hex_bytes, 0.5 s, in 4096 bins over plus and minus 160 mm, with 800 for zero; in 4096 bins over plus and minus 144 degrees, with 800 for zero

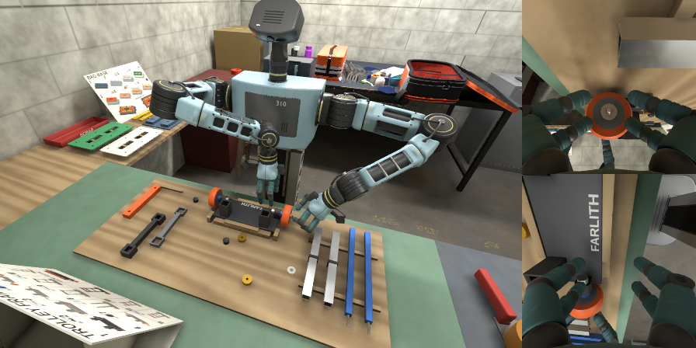R 42 569 669, 6 99 -9, 27 7 96, 59, tips 19 -37 131, 19 39 131, -19 39 131, -19 -40 131. L 138 604 588, -58 79 19, -31 0 -95, 38, tips 19 27 111, 19 -27 111, -19 -27 112, -19 27 111. Base. Camera 652, 1 58 81, 100 -3 0

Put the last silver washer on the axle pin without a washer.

6F260D64A8A28026AAB8480087580180078C80180077C80180087C7FB9E87FE544800800800A7B800800800800800800800800800800800800800800800
